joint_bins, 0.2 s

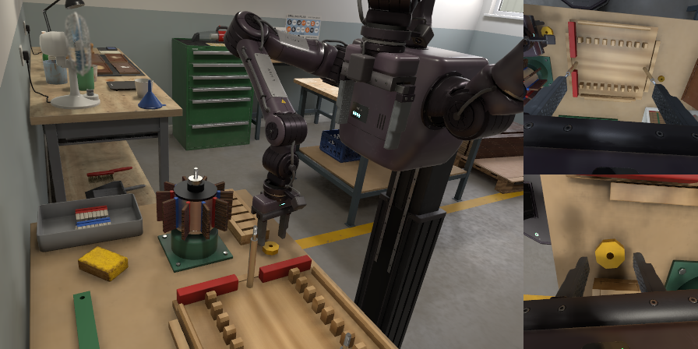R joints 106 7 -126 110 -53 4 -90, 367 -12 49, 0 0 -100, 99 16 0, 56. L joints -3 146 35 115 -78 60 143, 375 239 424, 0 0 -100, 0 100 0, 110. Torso joints 779. Base. Camera 812 688 609, -45 -79 -43, -89 46 9

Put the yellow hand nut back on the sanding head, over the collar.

121 126 124 123 131 123 126 129 128 128 128 128 128 128 128 255 128 128 128 128
